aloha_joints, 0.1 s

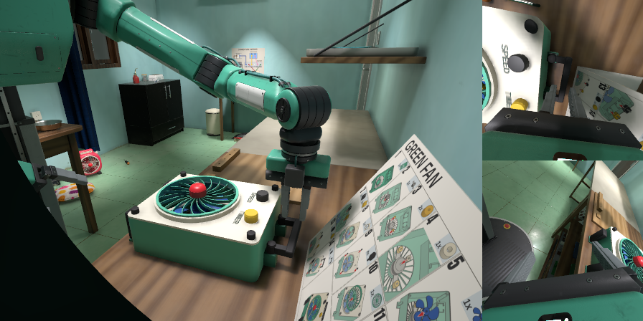R joints -21 6 -17 126 -126 91 -121, 268 -3 863, -13 81 -57, 60 52 61, 110. L joints 57 24 -60 62 57 -89 135, 715 233 858, -1 1 -100, 97 26 -1, 24. Torso joints 729. Base. Camera 894 -204 1153, -53 76 -37, 82 57 -1
[0.990, 0.427, -1.046, 1.078, 0.988, -1.545, 2.352, 0.22, -0.360, 0.102, -0.300, 2.196, -2.204, 1.592, -2.115, 1.00, 0.729, 0.000, 0.000, 0.000]

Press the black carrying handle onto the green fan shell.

[1.006, 0.475, -1.029, 1.212, 1.013, -1.633, 2.418, 0.22, -0.360, 0.102, -0.300, 2.197, -2.204, 1.593, -2.113, 1.00, 0.729, 0.000, 0.000, 0.000]
